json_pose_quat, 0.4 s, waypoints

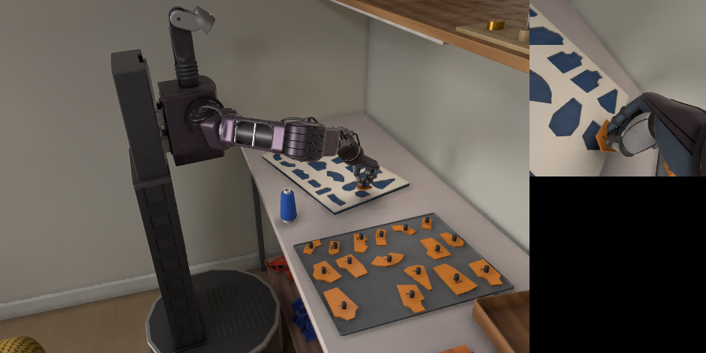R 509 -221 59, 2 0 -100, 98 18 1, 4, tips 12 29 104, 20 45 105, 5 46 105, -8 36 47, -19 35 43. Base. Camera -91 -1298 782, 22 84 -49, 95 -30 -8
{"arm": {"position": [0.509, -0.221, 0.059], "rotation": [0.007, 0.640, 0.768, 0.003], "gripper": 0.004, "thumb": [0.012, 0.029, 0.104], "index": [0.020, 0.045, 0.105], "middle": [0.005, 0.046, 0.105], "ring": [-0.008, 0.036, 0.047], "little": [-0.019, 0.035, 0.043]}, "base": [0.000, 0.000, 0.000]}

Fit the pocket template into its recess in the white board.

{"arm": {"position": [0.509, -0.210, 0.047], "rotation": [0.004, 0.617, 0.787, 0.003], "gripper": 0.000, "thumb": [0.013, 0.038, 0.102], "index": [0.019, 0.041, 0.104], "middle": [0.005, 0.042, 0.104], "ring": [-0.008, 0.037, 0.046], "little": [-0.018, 0.034, 0.043]}}
